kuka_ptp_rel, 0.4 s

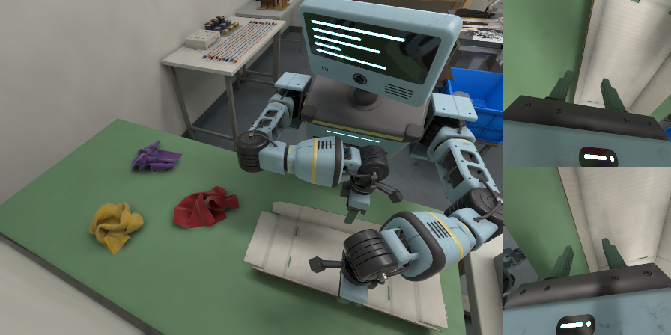R joints 128 5 -83 106 95 -96 7, 386 51 107, 4 0 -100, 100 7 4, 54. L joints 125 12 -82 64 91 -100 -33, 608 69 107, -4 0 -100, -100 -8 4, 54. Torso joints 333. Base. Camera 855 -37 751, -61 -31 -73, -40 91 -5

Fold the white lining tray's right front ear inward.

R: PTP_REL {A1 0.30, A2 8.10, A3 0.76, A4 6.86, A5 2.29, A6 -0.52, A7 16.84}
R: GRIP(9.0)
L: PTP_REL {A1 0.05, A2 7.56, A3 -0.53, A4 14.14, A5 1.86, A6 0.86, A7 29.63}
L: GRIP(94.7)
